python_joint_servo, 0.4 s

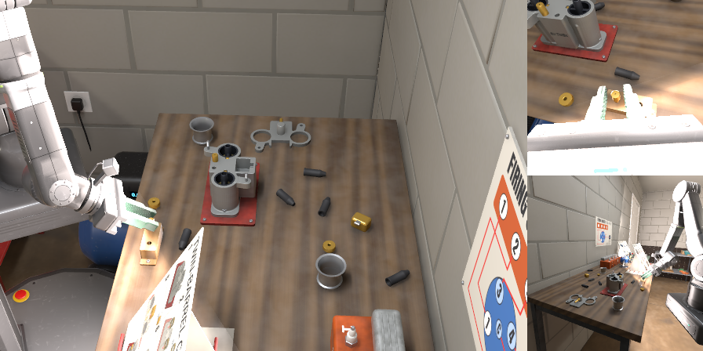R joints 82 39 118 85 48 31, 260 -288 59, 76 -10 -64, -13 -99 0, 24. Torso joints 482. Base. Camera 116 -1260 1028, 28 69 -67, 93 -37 0
arm.servo_j([1.433, 0.676, 2.060, 1.480, 0.839, 0.537])
arm.gripper.move(0.024)
torso.move(0.482)
base.move(0.000, 0.000, 0.000)

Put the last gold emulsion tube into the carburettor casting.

arm.servo_j([1.429, 0.651, 2.062, 1.463, 0.840, 0.568])
arm.gripper.move(0.000)
